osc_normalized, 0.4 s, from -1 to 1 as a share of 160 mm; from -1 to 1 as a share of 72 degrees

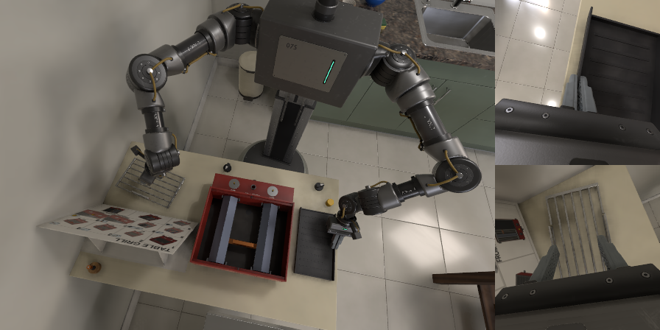R 573 -455 124, -2 -50 -87, -100 4 0, 65. L 564 335 22, 60 9 -80, 15 -99 0, 4. Base. Camera 827 7 1027, -43 -11 -90, -33 94 5

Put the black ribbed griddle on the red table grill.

[0.000, 0.000, 0.000, 0.000, 0.000, 0.000, -0.17, 0.001, 0.001, 0.150, 0.000, 0.000, 0.000, 0.99, 0.000, 0.000, 0.000]
